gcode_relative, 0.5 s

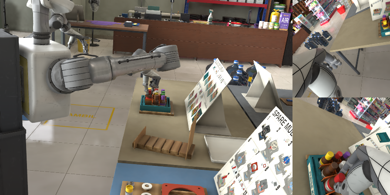R 687 83 96, 0 0 -100, 100 9 0, 7, tips 16 34 134, 17 65 136, 7 49 68, -11 47 60. L 453 500 247, 0 0 -100, -100 0 0, 104, tips 9 10 133, 25 -112 135, 7 -113 135, -11 -113 131. Base. Camera -430 -1271 655, 60 74 -32, 79 -61 7

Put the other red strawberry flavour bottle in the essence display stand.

T1 G91 G1 X1.2 Y-0.2 Z-11.3 A0.0 B0.0 C0.0 S8.3
T1 M100 (thumb) -0.9 -15.7 4.3
T1 M100 (index) -2.3 16.2 5.1
